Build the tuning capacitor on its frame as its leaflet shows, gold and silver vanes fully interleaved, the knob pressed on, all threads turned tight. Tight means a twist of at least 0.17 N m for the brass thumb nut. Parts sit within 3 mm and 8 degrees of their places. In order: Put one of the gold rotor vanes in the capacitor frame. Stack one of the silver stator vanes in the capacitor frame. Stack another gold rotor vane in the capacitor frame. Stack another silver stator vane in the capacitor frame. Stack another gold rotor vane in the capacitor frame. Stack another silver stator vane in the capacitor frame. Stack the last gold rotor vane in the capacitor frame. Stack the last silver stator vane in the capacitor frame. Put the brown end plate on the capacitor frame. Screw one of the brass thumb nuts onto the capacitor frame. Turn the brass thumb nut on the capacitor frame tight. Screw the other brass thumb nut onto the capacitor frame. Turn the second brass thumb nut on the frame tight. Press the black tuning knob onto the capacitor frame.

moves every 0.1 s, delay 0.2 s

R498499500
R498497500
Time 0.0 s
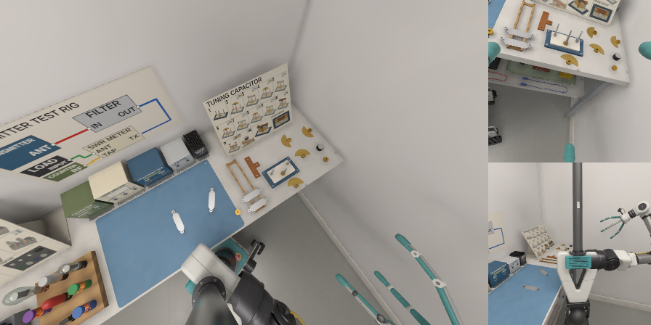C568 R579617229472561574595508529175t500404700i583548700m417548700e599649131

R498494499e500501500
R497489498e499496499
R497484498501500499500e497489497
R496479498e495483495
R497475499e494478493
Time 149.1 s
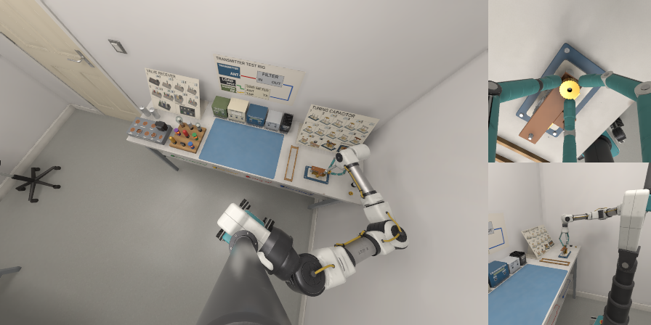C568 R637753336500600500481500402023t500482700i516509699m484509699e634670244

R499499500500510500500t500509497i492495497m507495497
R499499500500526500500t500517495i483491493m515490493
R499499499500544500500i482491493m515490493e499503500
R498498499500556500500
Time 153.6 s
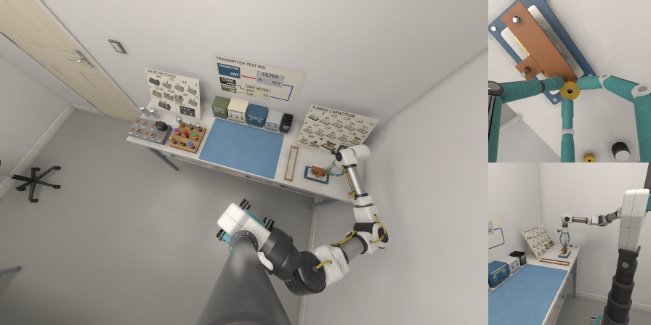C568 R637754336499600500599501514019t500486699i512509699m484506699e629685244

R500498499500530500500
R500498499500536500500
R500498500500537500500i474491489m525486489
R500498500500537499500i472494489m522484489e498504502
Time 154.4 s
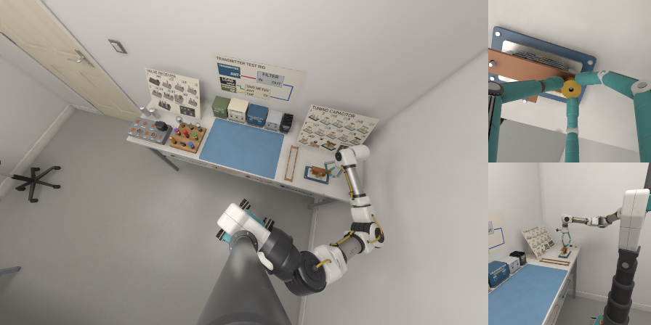C568 R637754336500600500582500443019t500486699i516504699m489511699e628689244

R500498498500535500500i470501490m519478489
R499497498500530499500i471504490m518475489
R499498498499524499500i471506491m516473489e498502501
R499498498499519500500m516472489
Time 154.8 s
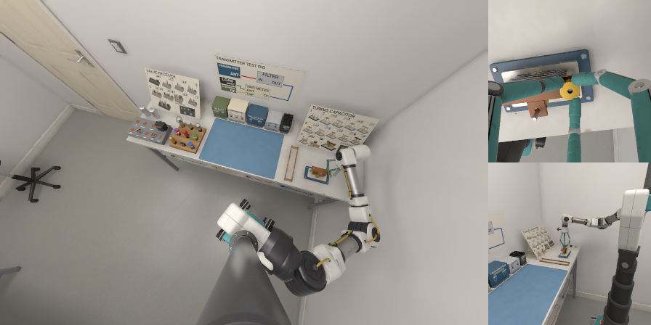C568 R637753336500600501551501414018t500486699i514501698m489514699e626692244

R499498497500513500500
R499498497
hold
hold
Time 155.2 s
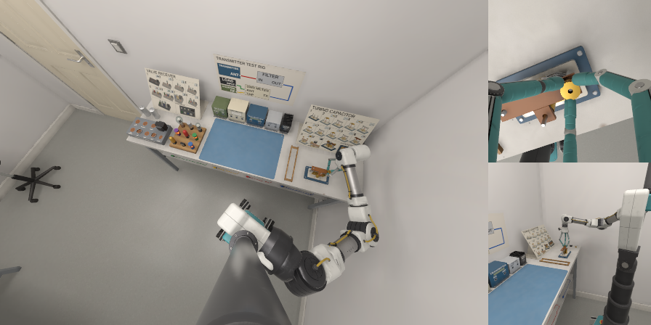C568 R637754336500600501536501407018t500486699i514502698m485509699e626693244

R499498498499501499500t500512496i480498493m517485492
R499499498t500504499i492502498m505494498
R499498498t500499500i500501500m499500500
Rt500499500i501502500m498500500
R499497498t500499500i501503500m498501500
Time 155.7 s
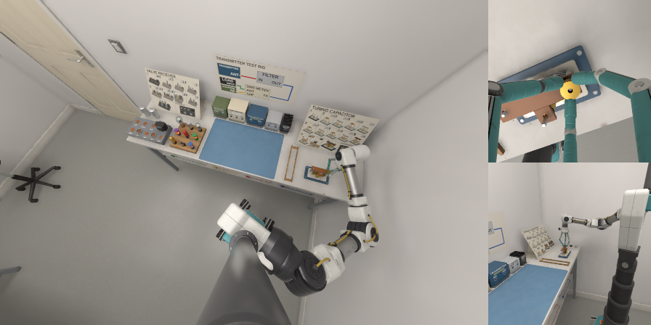C568 R637754336500600500535500406020t500484699i516500698m485510699e626693245

R499495499t500499499i501503500m498501500
R499486500t500497499i503505500m496502500
R500477499t500496499i503506500m498501500
R506473494i502506501
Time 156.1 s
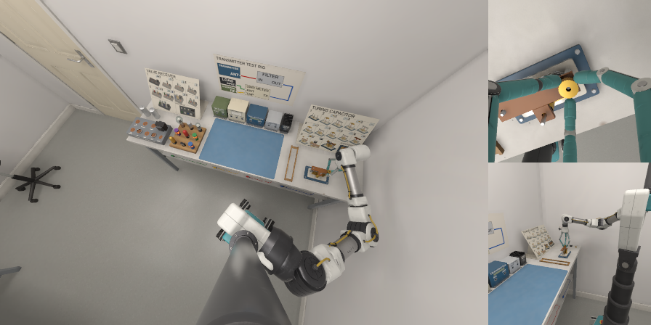C568 R637753336500600500535500406026t500480699i518503698m483511699e626692245

R513475487500499500500t500498501m499500501
R518484483500495500500t500500501i500502501
R519493482500489500500i500501500
R518501482500479500500
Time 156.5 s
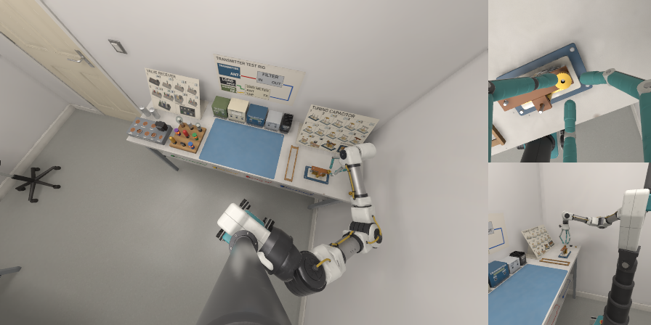C568 R641744333500600500535500406033t500477699i520510699m480512700e628689242

R519503483500469500500
R519505483500459500500i500501500e509489483
R519505483500452500500e508489484
R518507483500448500500e507490484
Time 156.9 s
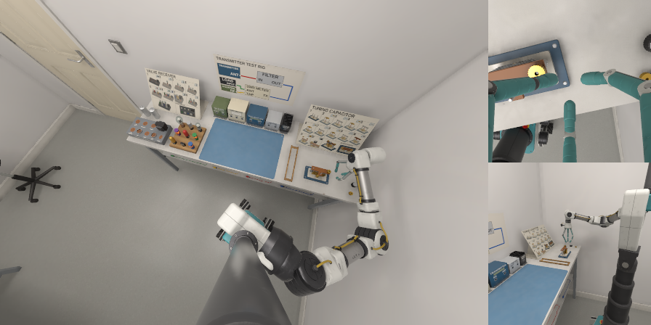C568 R648745327500600500560500420033t500477699i520511699m480512700e631686237

R517508483500447500500e506491485
R517508484500446500500e505492486
R517509484500446500500e504494487
R517510485500446500500e503494487
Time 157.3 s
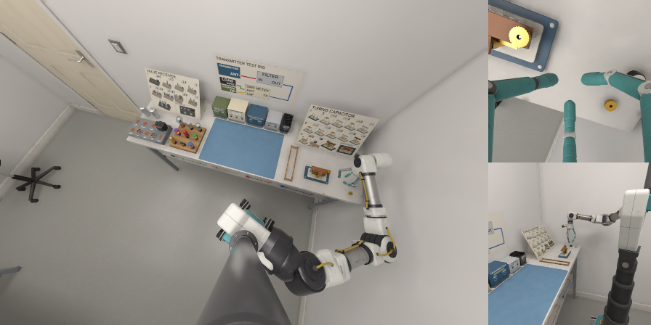C568 R655748321500600500596500472033t500477699i520511699m480512700e633683231

R517511484500446500500e503495489
R517510484500446500500e503494489
R517510484500446499500e503495490
R517510484500446499500e502496490
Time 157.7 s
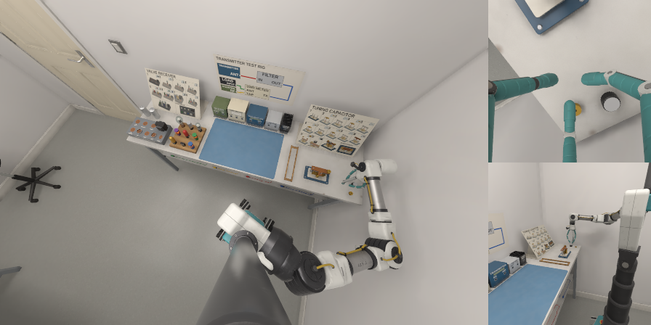C568 R662752316499600500592500538033t500477699i520511699m480512700e634681227

R517511485500446500500e501496491
R517511485500447500500e501497493
R517511485500448500500e501496494
R516511485500453500500
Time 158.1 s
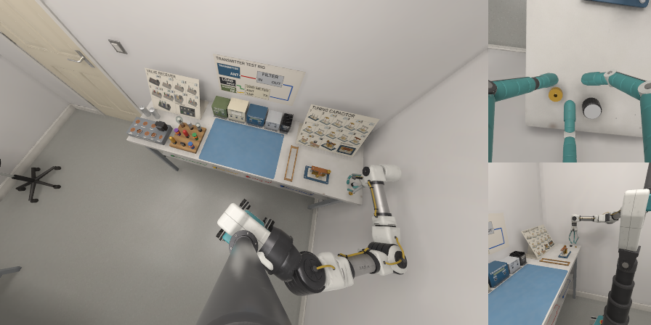C568 R668756310500600500549500587033t500477699i520511699m480512700e635679224

R515512486500459500500
R511515489500470500500
R507515492500480500500
R502510496500490499500
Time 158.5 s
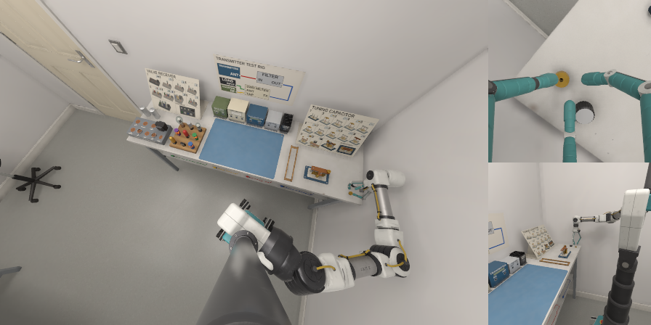C568 R675761305499600500495500600033t500477699i520511699m480512700e635679222

R500504499500496499500
hold
hold
R498499499500500500500
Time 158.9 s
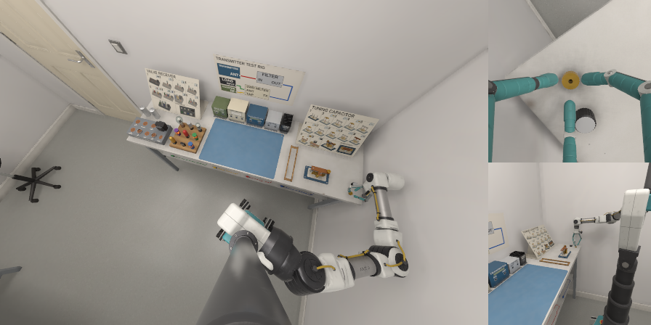C568 R676765304500600500482500598033t500477699i520511699m480512700e635680222

R498500499
R497505500
R497512501
R497515501
R498514500
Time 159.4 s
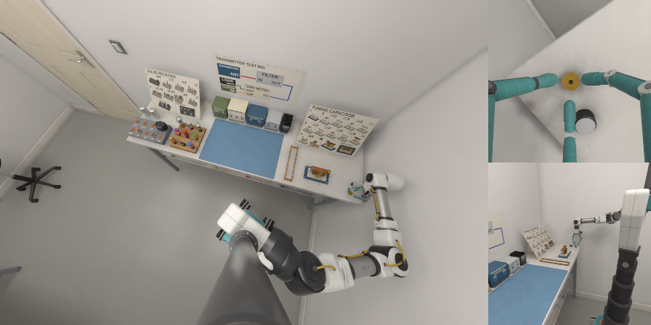C568 R676767304499600500482500598033t500477699i520512699m480512700e635681222

R498507500
hold
R498499500
hold
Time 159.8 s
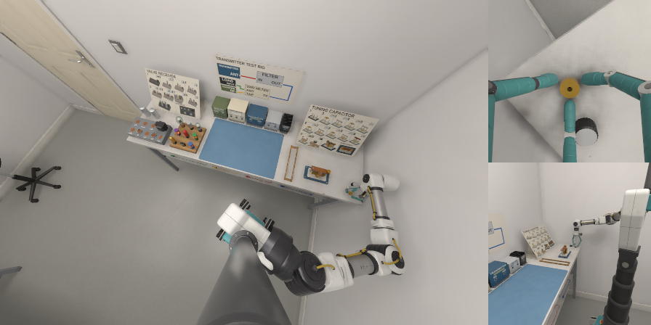C568 R676771304499600500482500598033t500477699i520511699m480512700e634682223

hold
Rt500503500i498499500m503498499
Rt500505500i496498500m505497499
Rt500505500i496498500m505497500
Rt500505500i496498500m504498500
Rt500505500i496498500m504498500
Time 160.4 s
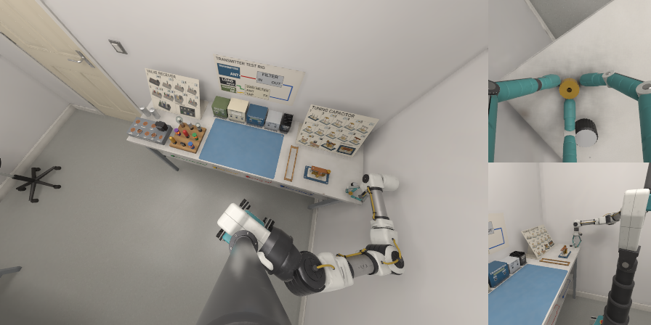C568 R675771304499600500482500598024t500482700i517510699m484509699e634682223

Rt500500499i496498500m500499500
Rt500504498i495497498m506496498
Rt500511496i488492495m514491495
Rt500515495i484490493m519489492
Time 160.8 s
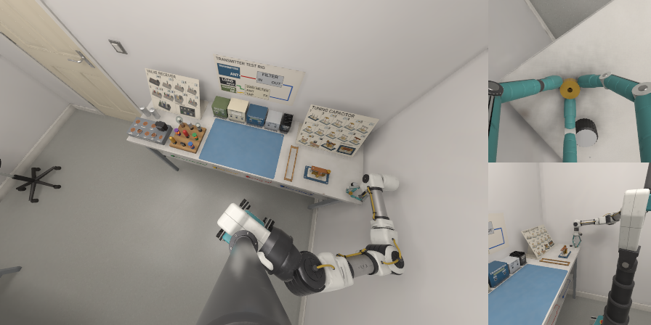C568 R675771304499600500482500598022t500483699i514509700m485509700e634682223

Ri484490493
R498497500
R498487501i483490493
R496477502
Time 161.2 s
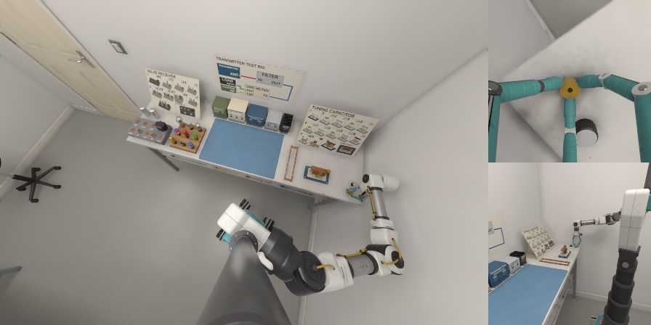C568 R675771304499600500482500598019t500485699i514508699m486508699e634682223

R487470507500499499500
R477470513500497500500
R471474517500492500500
R470478518500485500500
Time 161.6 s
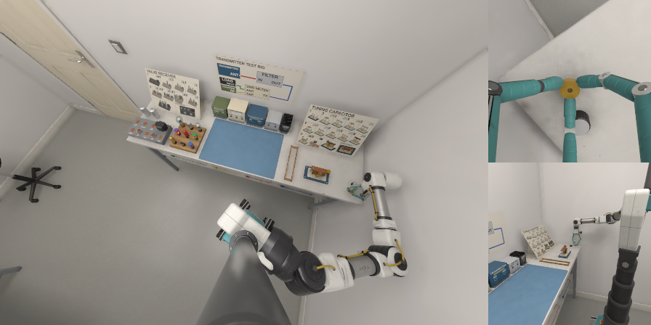C568 R672763307500600500480500598019t500485699i514508699m486508699e635680222

R470481518500474500500e502493507
R470482518500465500500e502492508
R470483518500457500500e502492510
R470483518500452501500
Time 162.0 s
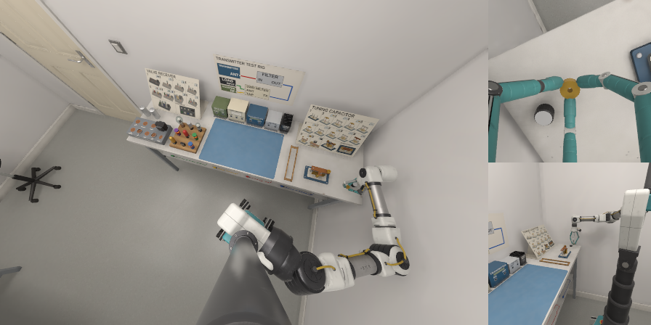C568 R662756313500600500454500589019t500485699i514508699m486508699e636677224

R470483518500449501500
R470482518500449500500
R470484518500449500500
R469486518500448500500
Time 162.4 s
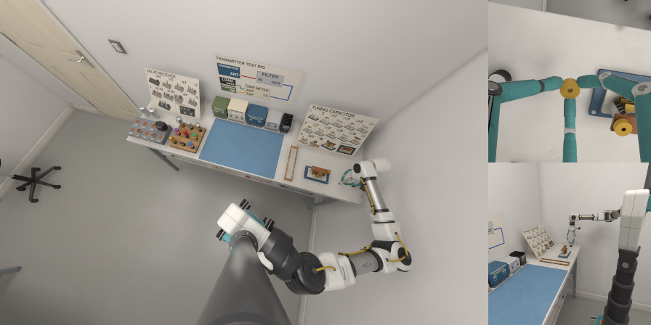C568 R651750319500600500411500546019t500485699i514508699m486508699e636675228

R468489519500448500500
R468491519500448500500t500515496i481490492m519488492e498495516
R467494520501449500500t500515495i480489491m520487491e498495517
R467497519500449500500e497496518
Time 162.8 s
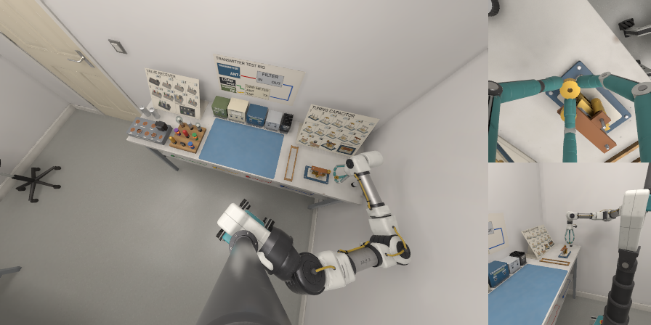C568 R640746326500600500401500483019t500485699i514508699m486508699e635673234

R467500519500448500500e496499519
R468500520500448500500e495500520
R467500520500449501500e495498520
R467500520500450501500
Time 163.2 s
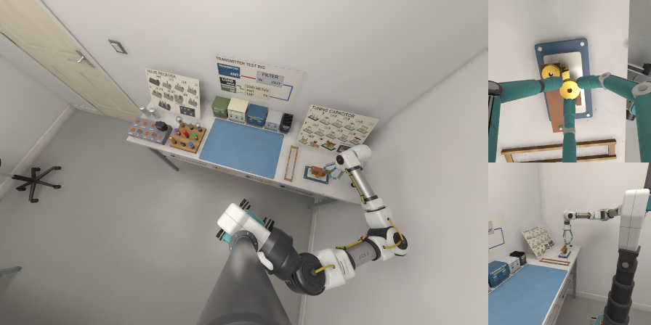C568 R629746333500600500432500427019t500485699i513508699m486508699e634673241

R467500519501455500500
R468502519501462500500
R474506515501472500500
R481509511500482500500
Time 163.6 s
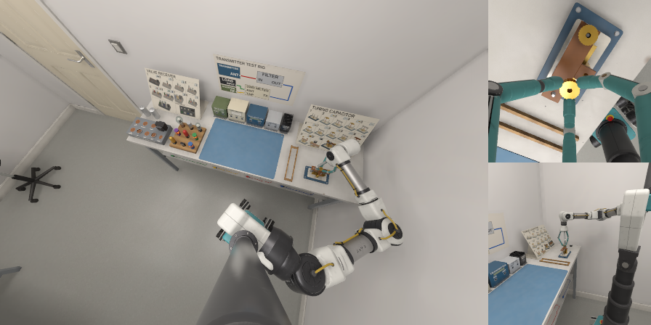C568 R618747340499600500482500402019t500485699i513508699m486508699e632672249

R489508506500491500500
hold
Ri481488492m522488491
R499499499
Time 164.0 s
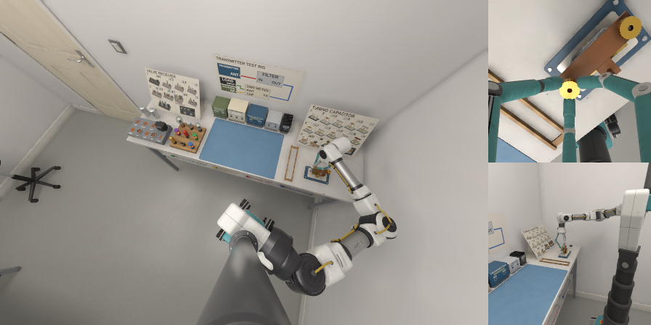C568 R613750343499600500499500400019t500485699i513508699m486508699e630673252

hold
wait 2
R499500500
R499502500
R499504499
